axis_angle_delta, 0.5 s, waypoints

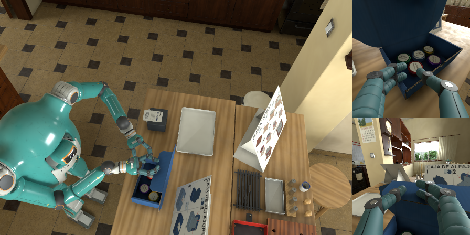R 540 150 1017, 89 46 3, 46 -89 1, 20, tips 0 -19 145, 12 18 146, -12 18 147. L 450 211 875, 77 -40 -50, -46 -89 0, 19, tips 0 19 145, 12 -18 147, -12 -17 146. Base. Camera 793 -366 2356, -17 51 -84, 92 39 5

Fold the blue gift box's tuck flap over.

right position: -1.5 -0.4 0.4; rotation: -0.57 0.74 0.35 2.3; gripper: 4.0; thumb: 0.0 -0.9 0.0; index: 0.0 1.0 0.0; middle: 0.0 1.2 -0.1
left position: 0.6 0.9 2.3; rotation: 0.88 0.11 0.46 3.4; gripper: 4.2; thumb: 0.0 1.0 0.0; index: 0.0 -1.0 0.0; middle: 0.0 -1.6 0.0
base: 0.0 0.0 0.0
